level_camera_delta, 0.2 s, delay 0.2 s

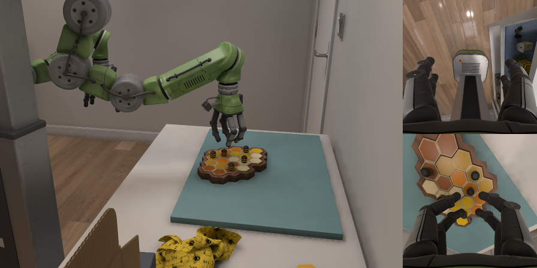R 84 483 1173, 2 100 1, -58 0 81, 32, tips 18 -24 147, 18 24 147, -18 18 145, -18 -18 145. L -374 482 1513, 0 100 0, 91 0 -41, 126, tips 18 74 147, 18 -74 147, -18 -74 147, -18 74 147. Base. Camera 579, 0 37 93, 100 0 0

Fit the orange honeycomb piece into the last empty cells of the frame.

R470449473499500502508t500496500i500504500m500510501r500490501 L500500500500500500500 B500500500
